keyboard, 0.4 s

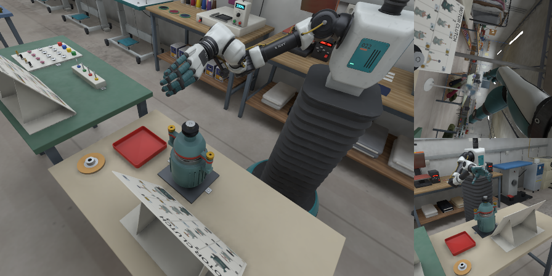R -84 325 525, -87 43 -25, 18 -19 -96, 96, tips 15 -12 123, 21 106 124, 4 106 125, -13 107 122, -28 104 102. Base. Camera 770, 6 71 70, 100 -8 0

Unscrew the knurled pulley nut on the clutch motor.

> a1 f40 w3 i2 e6 l22
